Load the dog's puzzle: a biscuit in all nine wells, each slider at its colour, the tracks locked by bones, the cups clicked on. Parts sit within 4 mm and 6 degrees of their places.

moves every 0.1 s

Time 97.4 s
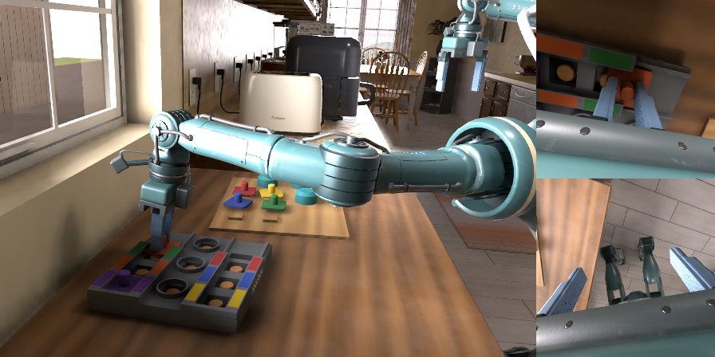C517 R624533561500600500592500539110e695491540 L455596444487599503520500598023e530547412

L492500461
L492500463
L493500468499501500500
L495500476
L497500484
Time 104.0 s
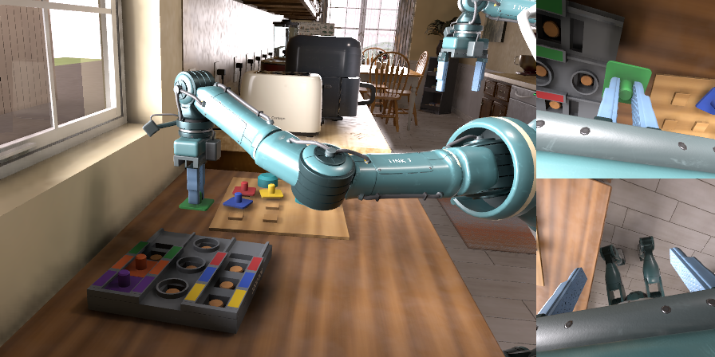C517 R624533561500600500592500539110e696491540 L467582467501600501519499598017e523553425

L472517467
L482522478499501501500
L491522490
L497513497
L499504499
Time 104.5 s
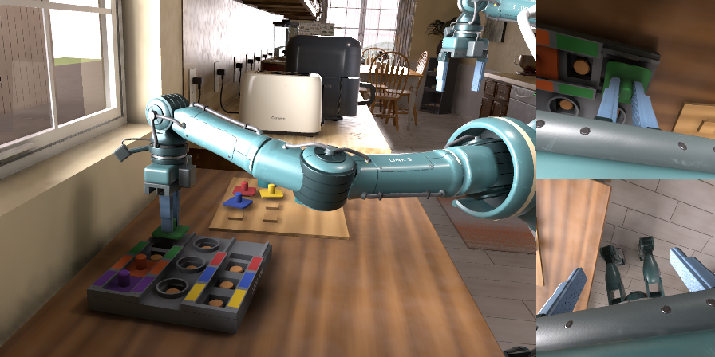C517 R624533561500600500592500539110e696491540 L458592457500600500521500598017e524553424

hold
hold
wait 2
L501499502
hold
hold
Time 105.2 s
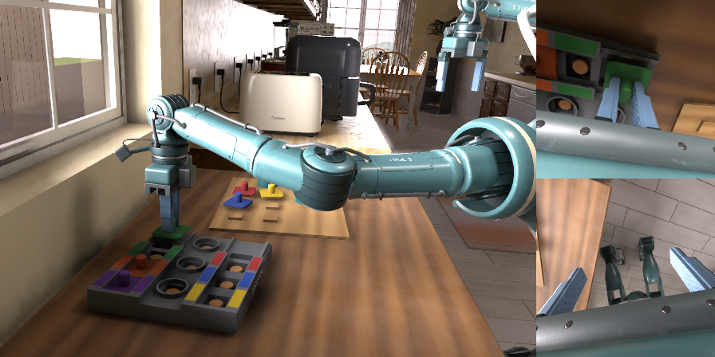C517 R624533561500600500592500539110e695491540 L458592457500600500521500598017e524553424

hold
L499505499
L498510499500501500500
L499510499
L500508499500500500510
